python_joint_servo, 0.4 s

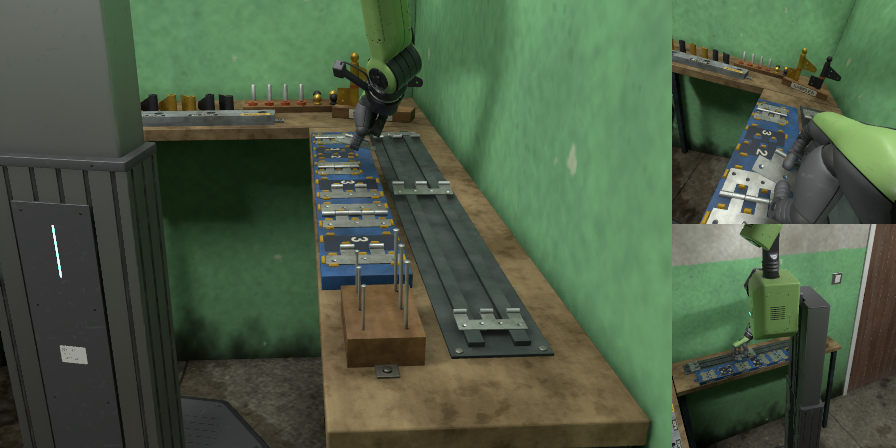R joints -57 54 83 27 64, 159 -419 60, 9 33 -94, 99 1 10, 7, tips 18 31 107, 18 61 109, 6 44 64, -10 42 58. Torso joints 920. Base. Camera -1080 -602 406, 91 16 -37, 17 -98 0
arm.servo_j([-1.000, 0.949, 1.444, 0.467, 1.119])
arm.gripper.move(0.007)
arm.move_thumb(0.018, 0.031, 0.107)
arm.move_index(0.018, 0.061, 0.109)
arm.move_middle(0.006, 0.044, 0.064)
arm.move_ring(-0.010, 0.042, 0.058)
torso.move(0.920)
base.move(0.000, 0.000, 0.000)

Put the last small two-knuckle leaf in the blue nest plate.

arm.servo_j([-0.998, 0.949, 1.444, 0.465, 1.119])
arm.gripper.move(0.000)
arm.move_thumb(0.017, 0.034, 0.105)
arm.move_index(0.018, 0.057, 0.106)
base.move(-0.051, -0.005, 0.197)
